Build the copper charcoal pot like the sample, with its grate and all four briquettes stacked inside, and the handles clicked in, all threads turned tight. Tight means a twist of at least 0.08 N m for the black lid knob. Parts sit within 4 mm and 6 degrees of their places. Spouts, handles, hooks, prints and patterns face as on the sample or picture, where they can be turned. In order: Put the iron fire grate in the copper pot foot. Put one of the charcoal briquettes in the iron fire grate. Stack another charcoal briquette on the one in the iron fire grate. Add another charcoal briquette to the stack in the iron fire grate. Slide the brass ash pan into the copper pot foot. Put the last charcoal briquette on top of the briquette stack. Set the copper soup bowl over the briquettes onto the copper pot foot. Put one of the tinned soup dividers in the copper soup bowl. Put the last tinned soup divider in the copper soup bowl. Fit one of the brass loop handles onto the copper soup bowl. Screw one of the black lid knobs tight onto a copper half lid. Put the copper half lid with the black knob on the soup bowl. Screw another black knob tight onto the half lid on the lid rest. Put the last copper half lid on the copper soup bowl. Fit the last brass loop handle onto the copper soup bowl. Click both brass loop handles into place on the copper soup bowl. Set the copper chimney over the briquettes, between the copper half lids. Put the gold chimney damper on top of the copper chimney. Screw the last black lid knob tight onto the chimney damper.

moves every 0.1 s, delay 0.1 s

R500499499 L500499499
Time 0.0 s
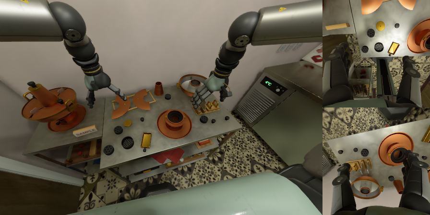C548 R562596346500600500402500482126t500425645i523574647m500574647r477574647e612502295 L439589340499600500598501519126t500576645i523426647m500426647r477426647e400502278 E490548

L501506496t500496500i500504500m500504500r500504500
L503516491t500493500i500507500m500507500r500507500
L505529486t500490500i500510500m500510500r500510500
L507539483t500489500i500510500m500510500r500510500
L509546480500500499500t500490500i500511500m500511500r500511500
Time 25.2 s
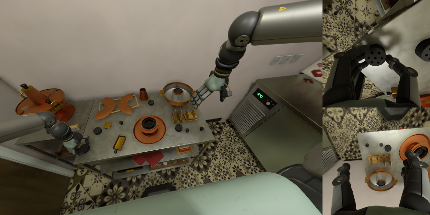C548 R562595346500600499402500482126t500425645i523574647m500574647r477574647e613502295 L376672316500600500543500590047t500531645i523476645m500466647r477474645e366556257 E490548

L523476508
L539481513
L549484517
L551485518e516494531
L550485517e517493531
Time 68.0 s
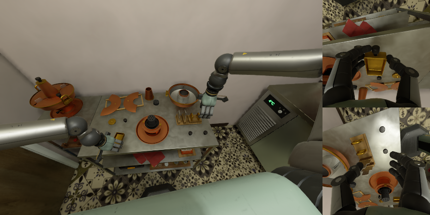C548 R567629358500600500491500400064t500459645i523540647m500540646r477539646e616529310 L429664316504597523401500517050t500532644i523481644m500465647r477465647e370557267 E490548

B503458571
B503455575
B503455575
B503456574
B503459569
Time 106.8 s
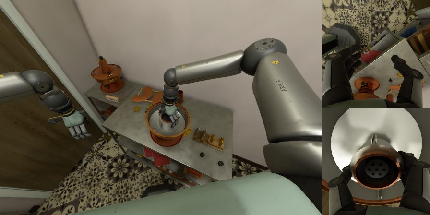C548 R512643351499600498576500435102t500441646i523556647m500560647r477555647e576535329 L400629324500600500466500594074t500547645i523456646m500455647r477455647e369536260 E490548

R501498498
R501499498501500500500
R501499499
R502500498e495502501
R502500498e497503501
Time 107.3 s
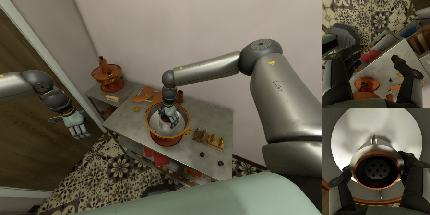C548 R512644351500600499576499435102t500441646i523556647m500560646r477555647e574536330 L400629324500600500466500594074t500547645i523456646m500455647r477455647e369536261 E490548

R501494499500500500500e498500500
R502494499500500501500e499502500
Re501502500
hold
hold
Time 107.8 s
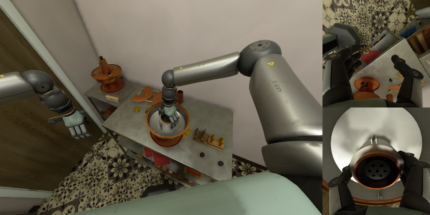C548 R512644351501600499576499435102t500441645i523556647m500560647r477555647e574537330 L400629324500600500466500594074t500547645i523456646m500455647r477455647e369536261 E490548

hold
R501500498t500539498i500478500m500474500r500478500
Rt500518501i500490501m500488501r500490501
Rt500499500i500500501m500500501r500500501
Ri500501500m500501500r500501500
hold
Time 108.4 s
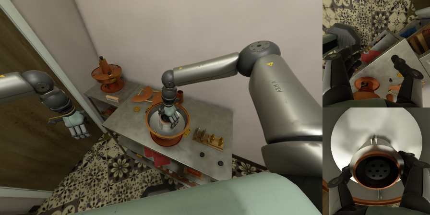C548 R512644351501600499576499435106t500439645i523558647m500562647r477557647e574537330 L400630324500600500466500594074t500547645i523456646m500455647r477455647e369536261 E490548

Rt500500501i500501500m500501500r500501500
R502499498t500499500i500501500m500501500r500501500
Rt500495500i500506500m500505500r500506500
Rt500491500i500509500m500508500r500509500
Rt500489499i500511500m500510500r500512500
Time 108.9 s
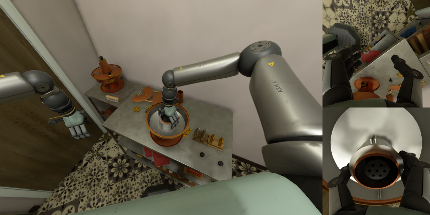C548 R512644351500600499576499435113t500435645i523561647m500565646r477561647e574537330 L400630325500600500466500594074t500547645i523456646m500455647r477455647e369536261 E490548

Rt500491499i500508499
Rt500496500i500504500m500502501
Ri500502500m500498501
Rt500501500
Rt500501500m500498500
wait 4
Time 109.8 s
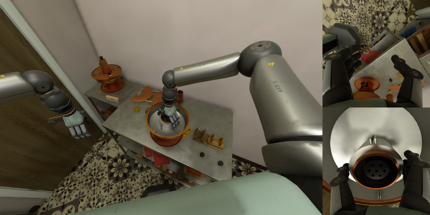C548 R512644351500600499576499435126t500427645i523572647m500571647r477571647e575537330 L400630325500600500466500594074t500547645i523456646m500455647r477455647e369536261 E490548

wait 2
R501492499
R501480499e500486497
R501471499
R501467498
R501471498
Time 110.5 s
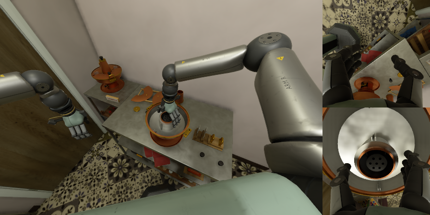C548 R512635351500600499576500435126t500427645i523572647m500571647r477571647e575532329 L400629325500600500466500594074t500547645i523456646m500455647r477455647e369536261 E490548

R502478499
R501487500
R501494499
hold
hold
